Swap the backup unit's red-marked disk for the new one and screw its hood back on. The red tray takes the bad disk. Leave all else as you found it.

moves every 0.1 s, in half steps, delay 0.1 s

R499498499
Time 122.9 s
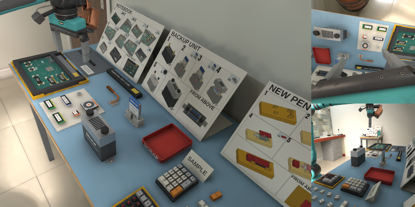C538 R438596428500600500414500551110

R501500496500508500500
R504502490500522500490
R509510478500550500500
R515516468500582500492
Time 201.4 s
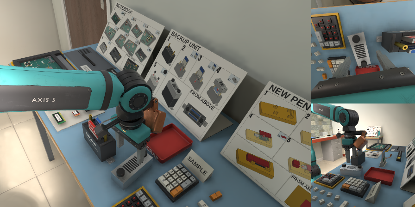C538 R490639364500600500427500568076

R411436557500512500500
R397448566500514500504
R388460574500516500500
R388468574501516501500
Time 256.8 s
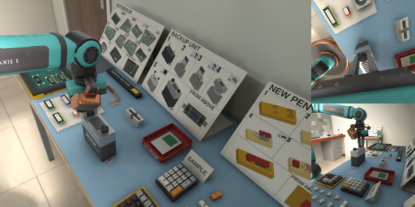C538 R455632397500600500593500536023

R499496499500606500500
hold
R499496499500524500500
hold
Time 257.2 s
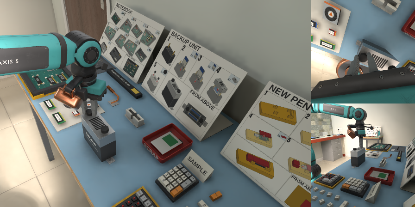C538 R455633397500600500596500471023

hold
hold
R499496499500454500511
R499496499500408500500
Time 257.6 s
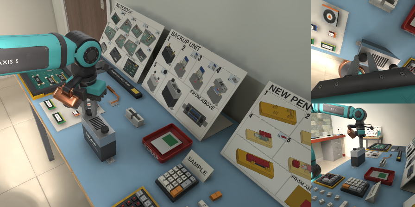C538 R455633397500600500595500470023

R499496499500368500500
R499498499500354500500
R499500499500350500500
R499498499501348499500
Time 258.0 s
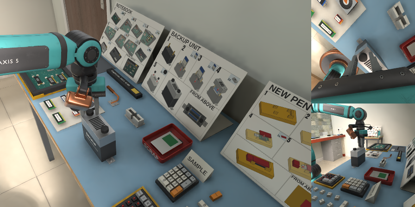C538 R455632397499600500593501536034

R499498499501348499500
R499498499501348499500
R499498499500348500500
R499498499500348500500
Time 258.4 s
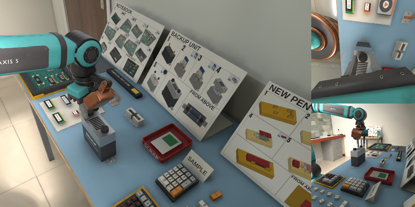C538 R455632397500600500535500594034

R499498499500348500500
R499498499501348499500
R499498499501348499500
R499498499500348500500
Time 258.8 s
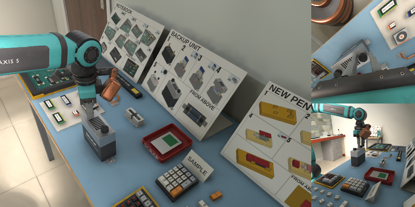C538 R455632397500600500464500593034

R499496499500348500500
R499498499500348500500
R499498499501348501500
R499498499501348501500
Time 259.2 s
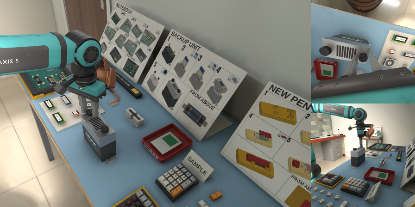C538 R455632398500600500406500535034

R499498499501348501500
R499498499500348500500
R499498499500348500500
R499498499500348500500
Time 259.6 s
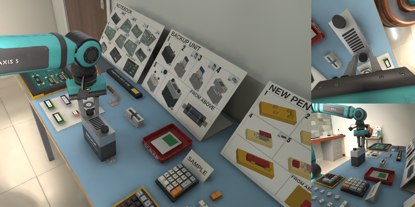C538 R455632397500600500411500454034

R499498499500348500500
R499496499500348500500
R499496499500348500500
R499496499500356500500
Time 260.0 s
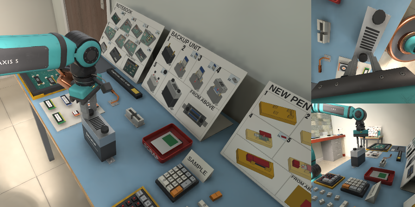C538 R455632397500600500485500401034

R499498499500396500500
R499498499500440500500
hold
R499498499500492500466
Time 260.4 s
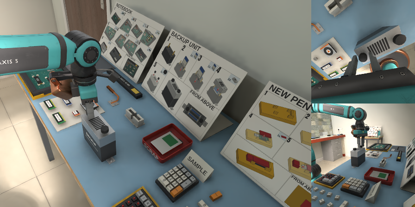C538 R455632397500600500539500408034

hold
hold
hold
R499498499500508500500
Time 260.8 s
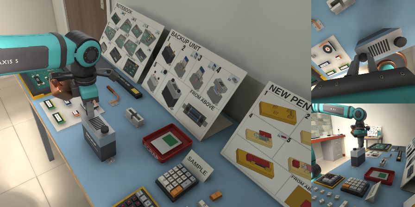C538 R455632397500600500541500409023

R499498499500548500500
R499498499500592500500
R499498499500628500500
R499498499500644500500
